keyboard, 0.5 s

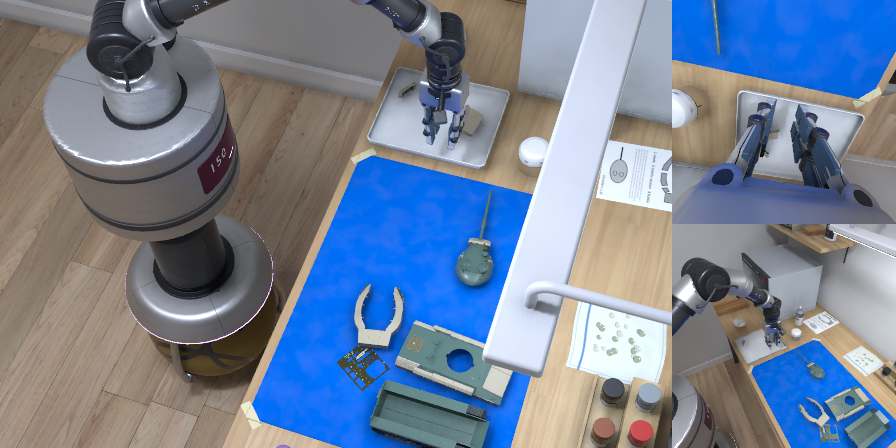R 91 1575 1259, 1 100 0, -93 1 37, 31. Camera 1657, -6 83 55, 100 8 0

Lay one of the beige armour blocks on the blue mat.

> a43 w112 e4
